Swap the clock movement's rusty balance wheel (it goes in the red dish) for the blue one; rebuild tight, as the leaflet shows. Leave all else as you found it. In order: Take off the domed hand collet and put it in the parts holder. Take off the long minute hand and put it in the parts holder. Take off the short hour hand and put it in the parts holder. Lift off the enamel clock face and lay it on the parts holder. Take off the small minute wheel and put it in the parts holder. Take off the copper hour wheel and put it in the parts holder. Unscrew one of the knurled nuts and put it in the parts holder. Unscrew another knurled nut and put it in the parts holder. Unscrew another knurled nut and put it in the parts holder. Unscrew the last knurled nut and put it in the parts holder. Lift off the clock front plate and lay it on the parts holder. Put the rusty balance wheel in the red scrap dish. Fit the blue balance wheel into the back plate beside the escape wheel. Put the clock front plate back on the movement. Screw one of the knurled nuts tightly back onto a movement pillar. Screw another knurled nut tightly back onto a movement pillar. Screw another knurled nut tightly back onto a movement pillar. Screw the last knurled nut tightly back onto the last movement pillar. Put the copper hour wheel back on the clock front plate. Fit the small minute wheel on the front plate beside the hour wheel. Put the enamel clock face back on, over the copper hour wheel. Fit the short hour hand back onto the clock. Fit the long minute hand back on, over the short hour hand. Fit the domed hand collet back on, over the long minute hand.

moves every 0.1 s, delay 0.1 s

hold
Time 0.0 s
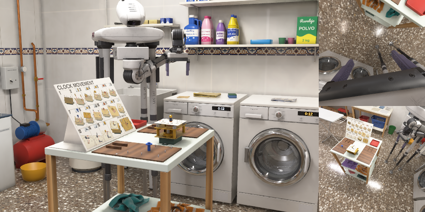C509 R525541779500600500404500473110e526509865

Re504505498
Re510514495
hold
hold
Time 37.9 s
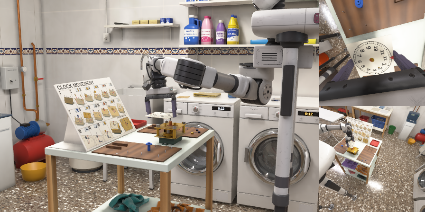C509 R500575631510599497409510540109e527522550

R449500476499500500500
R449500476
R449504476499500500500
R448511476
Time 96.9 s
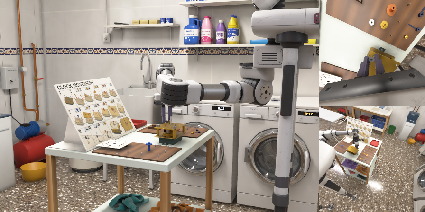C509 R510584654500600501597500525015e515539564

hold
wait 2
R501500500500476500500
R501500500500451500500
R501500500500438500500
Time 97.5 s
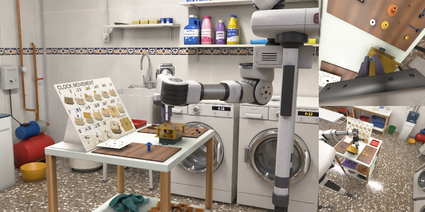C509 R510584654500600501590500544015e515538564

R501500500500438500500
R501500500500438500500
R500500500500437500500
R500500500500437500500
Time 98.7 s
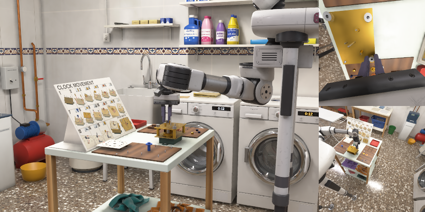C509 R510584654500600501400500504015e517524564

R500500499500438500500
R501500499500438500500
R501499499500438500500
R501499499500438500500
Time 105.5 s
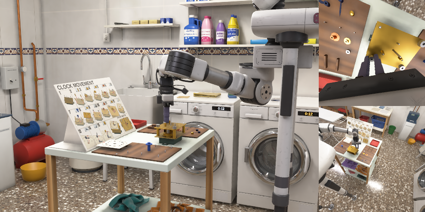C509 R510584654500600501537501407014e520514564

R501499500500438500500
R501499500500442499510
R501499500500462499507
R501499500500488500500
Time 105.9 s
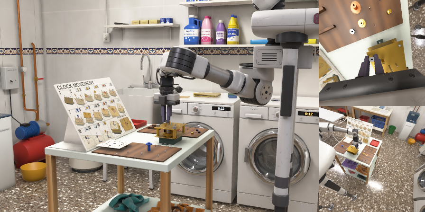C509 R510584654501600501594500467019e521510565

R500499500500522500500e497509498
R500500500500547500500
R500501500500559500500
R500501500500562500500
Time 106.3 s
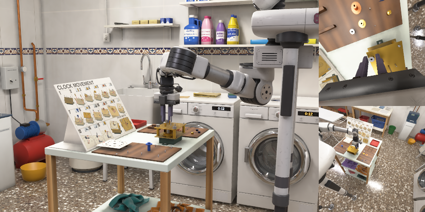C509 R510584654500600501574500433021e520515564

R500500500500563500500e494521499
R500500500500562500500
R500500500500562500500
R500500500500562500500
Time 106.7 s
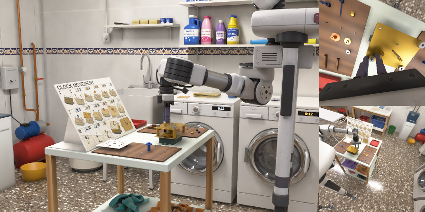C509 R510584654501600501495501400021e518522564

R500500500500562500500
R500500500500562500500
R500500500500562500500
R500500500500562500500
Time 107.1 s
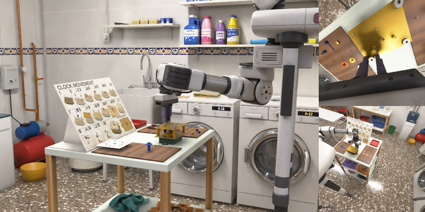C509 R510584654501600501420501440021e517527564

R500501500500563500500e497516501
R500501500500563500500
R501500500500562500500
R500499500500562500500
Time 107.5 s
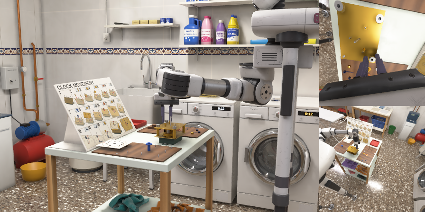C509 R510584654500600500403500524021e516533564

R500500500500562500500
R500501500500562500500
R500500500500562500500
R500500501500562500500e498513503
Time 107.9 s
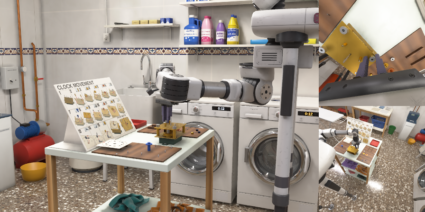C509 R510584654500600501456499590021e515537564

R500500501500562500500
R500500500500562500500e500499501
R500500500500562500500e501489499
R500500499500562500500
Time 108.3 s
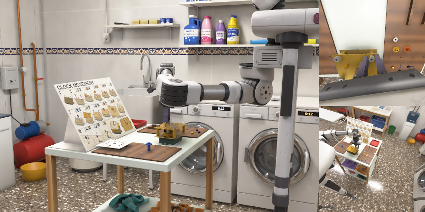C509 R510584654500600501541499591021e515537564

R500500500500562500500
R500500500500558500479
R500500500500538500500
R500500500500516500500
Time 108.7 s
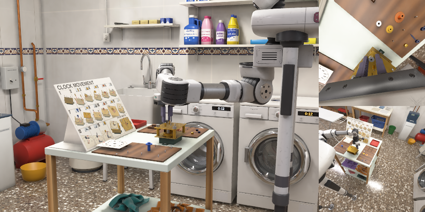C509 R510584654500600501595499531021e515539564

R500500500
hold
hold
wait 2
R501500500500475500500
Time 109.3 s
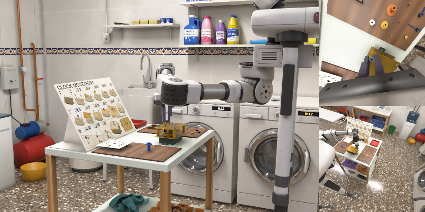C509 R510584654500600501597500525015e515539564

R501500500500451500500
R501500500500439500500
R501500500500438500500
R501500500500437500500
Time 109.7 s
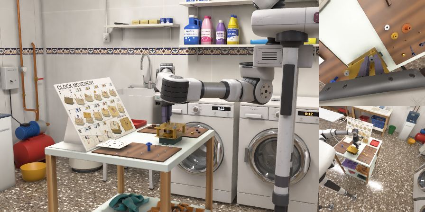C509 R510584654500600501553499585014e515536564

R501500500500437500500
R500500500500437500500
R500500500500438499500
R500500500500438499500
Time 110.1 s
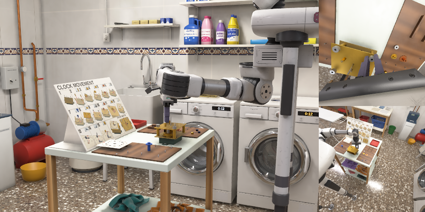C509 R510584654500600500458500591014e516531564

R500500499500438500500
R500500499500437500500
R500500499500437500500
R500500499500438500500
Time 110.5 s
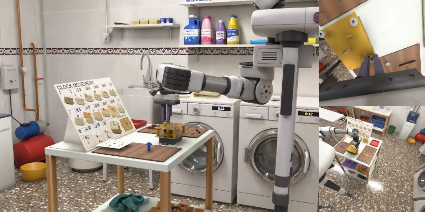C509 R510584654500600501406500535014e517526564

R500499499500438500500
R500499499500438500500
R500499499500438500500
R501499499499438500500
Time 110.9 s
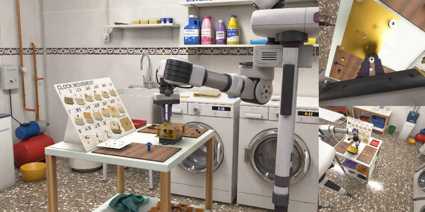C509 R510584654500600501413501451014e518519564

R501499499499438500500
R501499499500438500500
R501499499500438500500e502496500
R501499499500438500500e500503500
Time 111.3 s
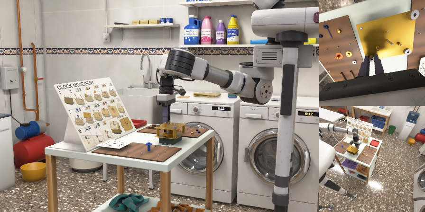C509 R510584654500600501482501402014e520514564

R501499499500438499500
R501499499500437499500e500501500
R501499500500437500500e499502500
R501499500500438500500
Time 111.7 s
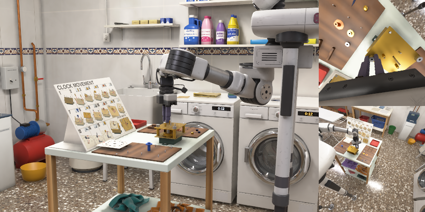C509 R510584654500600501573501432014e520514564

R500499500500442500510
R500499500500462500507
R500499500500488500500
R500499500500521499500
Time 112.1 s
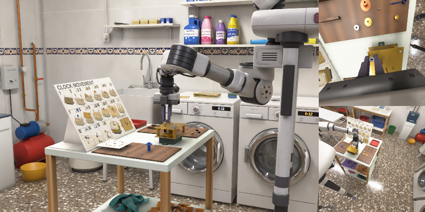C509 R510584654500600501594500466020e521510565

R500499500500546500500
R500500500500559500500e494520497
R501501500500561500500
R500501500500561500500
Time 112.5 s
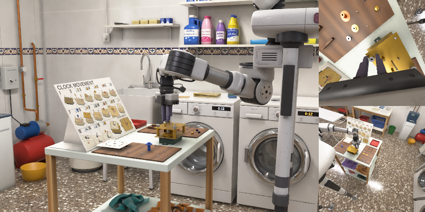C509 R510584654500600501550501413021e519517564

R500500500500561500500
R500500500500561500500
R500500500500560500500e496517500
R500500500500560500500
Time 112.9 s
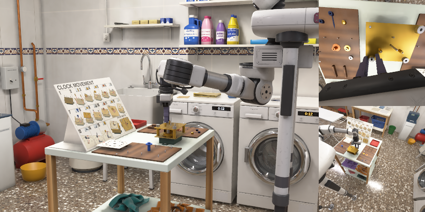C509 R510584654501600501467501406021e518523564

R500500500500561500500
R500500500500561501500
R501500500500561500500
R501501500500561500500
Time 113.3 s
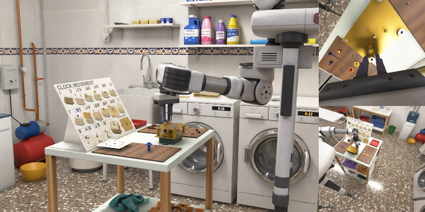C509 R510584654500600501407500464021e516528564

R500501500500561500500e497516502
R500500500500561500500
R500500500500560500500
R500500500500560500500
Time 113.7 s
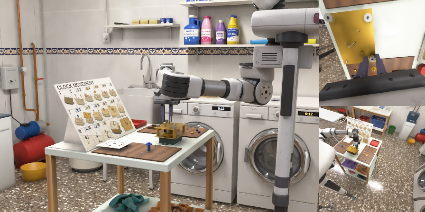C509 R510584654500600501412500547021e516534564

R500500500500561500500
R500500500500561500500
R500500500500561500500
R500500500500561500500
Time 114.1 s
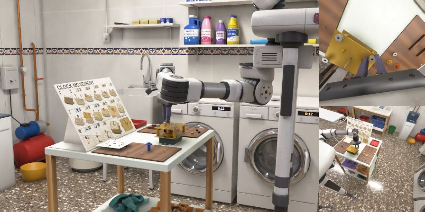C509 R510584654500600501478499598021e515537564

R500500500500561500500
R500500500500560500500e501493499
R500500500500556500479
R500500500500537500500
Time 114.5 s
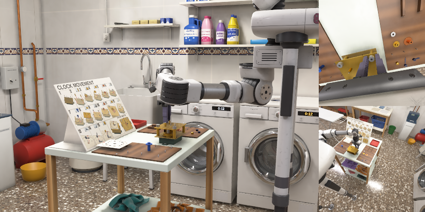C509 R510584654500600501558499582021e515537564

R500500500500515500500
hold
R500500500
hold
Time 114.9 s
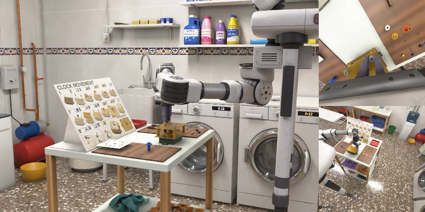C509 R510584654500600501568499573015e515537564

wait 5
R501500501
hold
hold
R500500501500477500500
R500499501500453500500
R500499501500440500500
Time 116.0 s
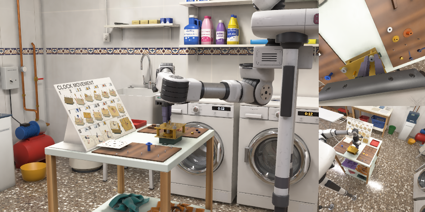C509 R510584654500600501542499591015e515535564

R500499501500439500500
R500499500500439500500
R500499500500439500500
R500499500500439500500
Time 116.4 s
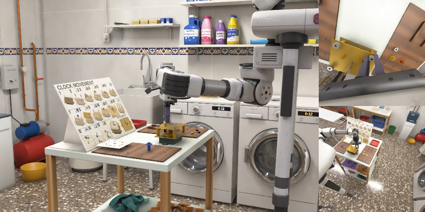C509 R510584654500600501459500591015e516531564

R500499500500439500500
R500499500500439500500
R500499500500439500500
R500499500500440500500
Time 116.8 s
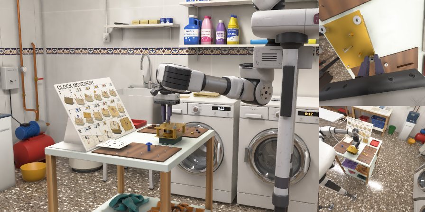C509 R510584654500600501402500518015e517525564

R500499499500440500500
R501499499500439500500e503487500
R501499499500439500500
R501499499500439500500
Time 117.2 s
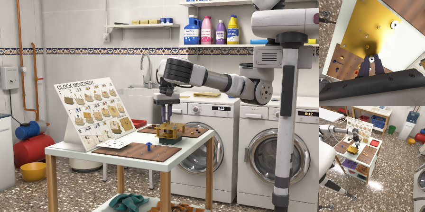C509 R510584654500600501416501446015e518519564

R501499500500439500500
R501500500500439500500
R501500500500440499500e501497501
R501499500500440499500e499503500
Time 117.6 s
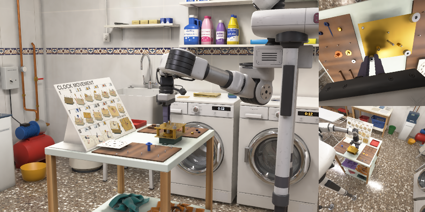C509 R510584654500600501486501401015e520513565

R501499500500439499500e500501500
R501499500500439500500e499502500
R501499500500439500500
R501499500500440500500
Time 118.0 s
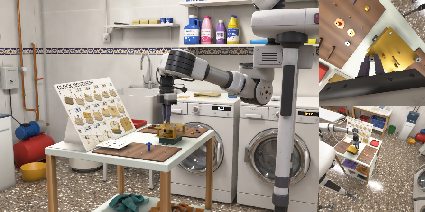C509 R510583654500600501566501425015e520514564

R500498500500443500500e505485503
R500499501500463500500
hold
R500500500
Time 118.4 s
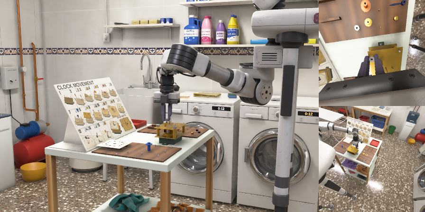C509 R510583654500600500595500470015e521509566

R500500500500500500500
hold
R500499500500501500500
R500497500500508500500
R500495500500518500500
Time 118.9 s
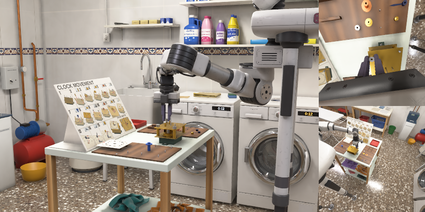C509 R510583654500600500594500466015e521509565

R500496500500531500500
R500498501500541500500
R501499504500547500500
R502499511500548500500
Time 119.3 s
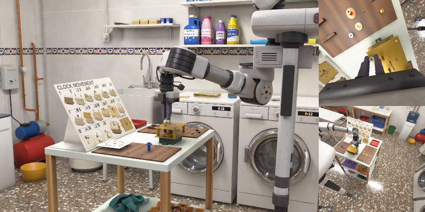C509 R510581655500600501564500423015e520514565

R503500524500548500500
R504501536500547500500
R505502545500547500500e480515544
R505505549500547500500e481518548
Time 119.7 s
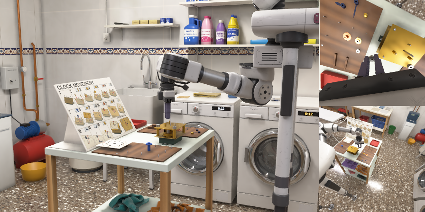C509 R512582668501600500502500400015e513519577

R505515547500548500500
R505526541500548501500
R504534529501548501500
R502537517501547500500
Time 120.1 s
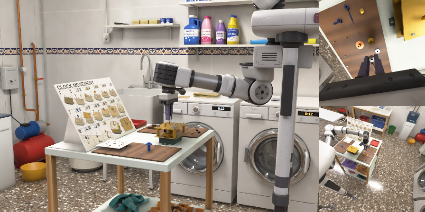C509 R514591684500600500438500421015e507528595

R500531507501547500500
R500521502500546500500
R500512500500537500500
R500506500500526500500
